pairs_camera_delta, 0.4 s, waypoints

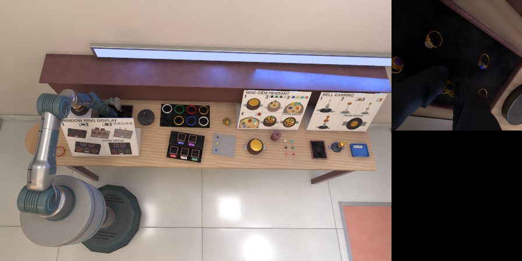R -545 -106 1732, 28 28 92, 94 -28 -20, 14. Base. Camera 1630, 4 -36 -93

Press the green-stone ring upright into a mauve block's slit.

position x=+81 y=-31 z=-125 rotation rx=+10.8 ry=-0.8 rz=+7.5 grip=-4 | base forward=+0 left=+0 turn_left=+0.0
